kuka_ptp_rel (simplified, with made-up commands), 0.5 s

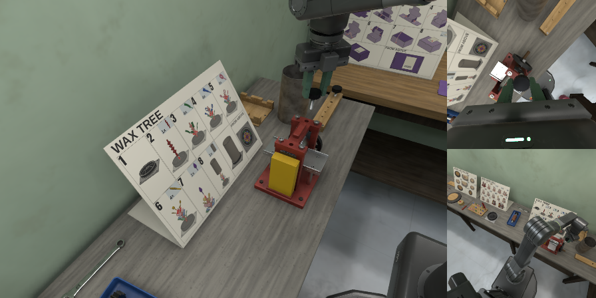R joints 24 28 82 0 70 -157, 471 -259 242, 0 -1 -100, -73 -68 1, 34. Torso joints 454. Camera 326 355 626, 42 -59 -69, -84 -54 -5

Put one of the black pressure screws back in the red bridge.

PTP_REL {A1 -12.83, A2 -5.79, A3 7.82, A4 -0.06, A5 -2.10, A6 -3.76}
GRIP(24.1)
